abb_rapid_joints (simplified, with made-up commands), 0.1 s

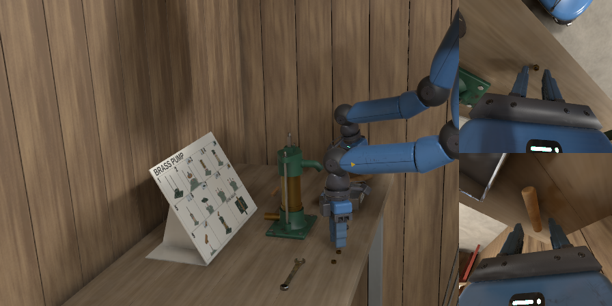R joints 18 18 60 -19 -84 109, 462 -417 847, -20 -28 -94, 82 -57 0, 52. L joints -12 3 77 0 -80 42, 433 143 820, 0 0 -100, -51 86 0, 30. Torso joints 830. Base. Camera 141 1584 1497, 37 -89 -27, -93 -37 -6
T_ROB_R: MoveAbsJ [18.0,17.7,60.3,-19.2,-84.4,109.5], v10, fine, tool0;
T_ROB_R: g_MoveTo 51.6;
T_ROB_L: MoveAbsJ [-11.6,2.8,77.4,-0.1,-80.5,42.3], v10, fine, tool0;
T_ROB_L: g_MoveTo 29.7;
Set_torso [829.9];
Set_base [0.0,0.0,0.0];

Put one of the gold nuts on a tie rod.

T_ROB_L: MoveAbsJ [-11.6,3.2,75.6,-0.1,-79.1,42.3], v80, fine, tool0;
Set_base [0.0,0.1,0.0];
